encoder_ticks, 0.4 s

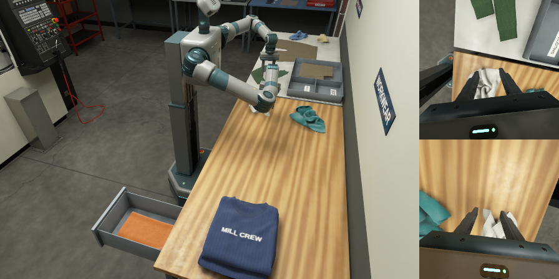R joints 69 5 -86 104 70 -97 9, 459 97 920, -1 -1 -100, -100 3 1, 65. L joints 78 78 -84 136 84 -88 -11, 397 383 1007, 0 0 -100, 94 35 0, 59. Torso joints 790. Base. Camera 640 -1539 1941, -27 73 -63, 94 33 -2
2833,2100,1065,3232,2848,945,2156,65,2940,2933,1089,3601,3005,1048,1924,59,790,0,0,2048

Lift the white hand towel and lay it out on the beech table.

2788,2055,1020,3146,2787,1001,2109,65,2940,2932,1090,3601,3005,1047,1925,59,790,0,0,2048
